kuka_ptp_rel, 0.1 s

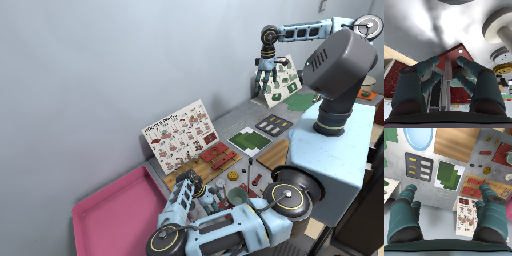R joints 10 133 12 113 -42 91 115, 349 -321 404, 0 0 -100, 0 100 0, 112, tips 19 -66 131, 19 66 131, -19 66 131, -19 -66 131. L joints 87 60 -113 114 -74 68 -7, 327 181 64, -36 -27 -89, 61 -79 -1, 29, tips 19 23 131, 19 -23 131, -19 -22 131, -19 23 131. Torso joints 695. Base. Camera 43 489 832, 59 -54 -61, -76 -63 -17

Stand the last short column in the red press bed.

L: PTP_REL {A1 0.75, A2 0.26, A3 0.80, A4 -0.42, A5 1.02, A6 0.50, A7 1.44}
L: GRIP(31.3)
